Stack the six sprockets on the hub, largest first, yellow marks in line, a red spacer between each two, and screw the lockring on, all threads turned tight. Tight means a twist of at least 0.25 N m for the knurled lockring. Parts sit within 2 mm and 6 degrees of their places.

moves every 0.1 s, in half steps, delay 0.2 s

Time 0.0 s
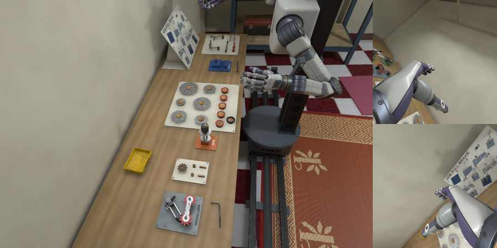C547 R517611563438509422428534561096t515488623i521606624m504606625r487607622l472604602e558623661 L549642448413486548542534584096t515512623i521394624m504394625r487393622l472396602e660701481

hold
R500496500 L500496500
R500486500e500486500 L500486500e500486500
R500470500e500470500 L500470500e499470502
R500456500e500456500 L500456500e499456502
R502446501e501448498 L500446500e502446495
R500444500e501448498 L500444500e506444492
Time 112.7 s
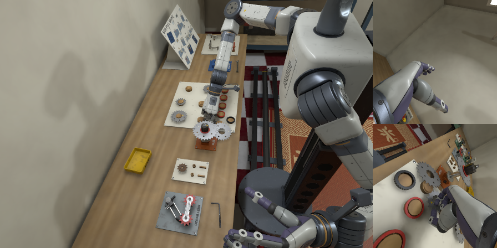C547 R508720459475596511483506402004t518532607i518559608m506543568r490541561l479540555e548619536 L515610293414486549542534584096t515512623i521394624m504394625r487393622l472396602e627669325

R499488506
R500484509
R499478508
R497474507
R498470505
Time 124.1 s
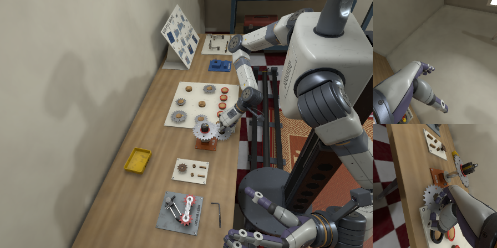C547 R529721440490596525412503453016t517525607i517567608m506543568r490541561l479540555e553656522 L515610293414486549542534584096t515512623i521394624m504394625r487393622l472396602e627669325

R501490503
R500486504t501508497i502490496m500500497r500501498
R502484505
R501484507t500509496m500500498r500501498l500500498
R503482508
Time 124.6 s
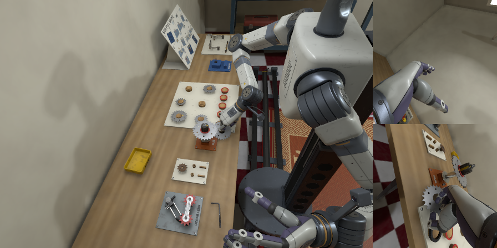C547 R529718441490596525412503453016t517525607i518567608m506545565r490542558l478541553e553655523 L515610293414486549542534584096t515512623i521394624m504394625r487393622l472396602e627669325

R501486507
R500492504
hold
hold
hold
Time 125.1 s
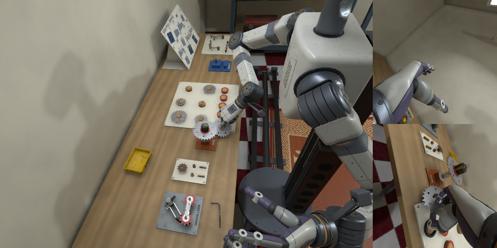C547 R529715443490596525412503453016t517525607i518567609m506545564r490543556l478541551e553654525 L515610293414486549542534584096t515512623i521394624m504394625r487393622l472396602e627669325

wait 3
R498496514491492491500e508468530
R496490529483484484500
R494484541477480479500
R494482543475480478500
R491484544473480477500
R488486541475478478500
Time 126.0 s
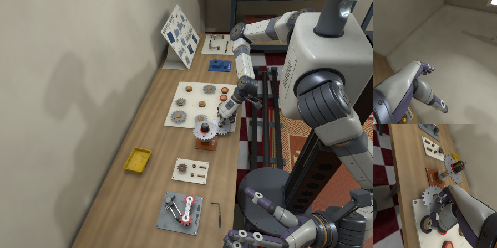C547 R529714448499599514418507443016t517525607i518567609m506545564r490543556l478541551e559641537 L515610293414486549542534584096t515512623i521394624m504394625r487393622l472396602e627669325

R486488540481474483500
R482488540488468488500e494420517
R478492538494464493500e476418505
R472494538499462497500e469430495
R473498536503462499500e476452494
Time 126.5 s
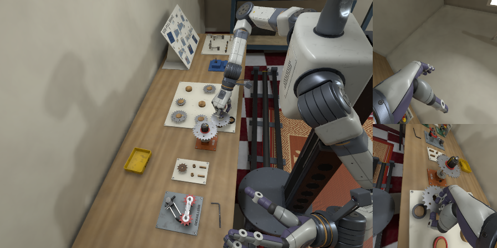C547 R526710458513599500435508425016t517525607i518567609m506545564r490543556l478541551e562621545 L515610293414486549542534584096t515512623i521394624m504394625r487393622l472396602e627669325

R472500538503460499500e487480494
R473498536503460499500e502504501
R475498537503460499500e504518500
R475498537503458499500e499516497
R473498536501458498500e492510494
